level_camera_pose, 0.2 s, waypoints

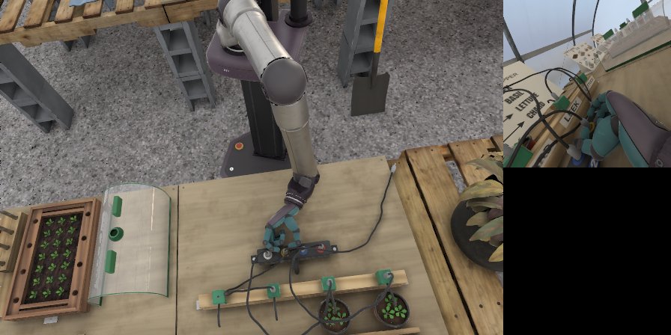R -10 909 232, 16 26 -95, -98 -6 -19, 12, tips 17 28 107, 17 66 108, 6 43 74, -10 40 66, -21 39 60. Base. Camera 958, -10 87 49, 99 11 0
R498727308516526405402494481012t500500500i500500500m500500500r500500500l500500500 B500500500

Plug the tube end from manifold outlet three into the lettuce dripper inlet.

R499723316524528407405489472012m500500499l500500499
